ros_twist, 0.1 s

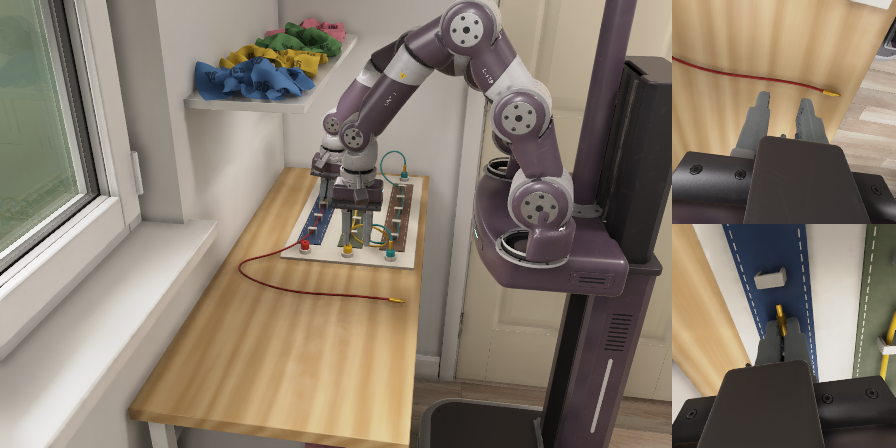R 523 -264 26, 14 -1 -99, -99 1 -14, 8. L 392 127 129, 0 0 -100, -100 1 0, 30. Base. Camera 271 1200 713, 13 -88 -46, -99 -15 0

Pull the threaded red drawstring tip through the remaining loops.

right_twist: {linear: {x: -0.002, y: -0.112, z: 0.005}, angular: {x: 0.00, y: 0.00, z: 0.00}}
right_gripper: {position: 0.000}
left_twist: {linear: {x: 0.000, y: 0.000, z: 0.000}, angular: {x: 0.00, y: 0.00, z: 0.00}}
left_gripper: {position: 0.030}
cmd_vel: {linear: {x: 0.000, y: 0.000}, angular: {z: 0.00}}
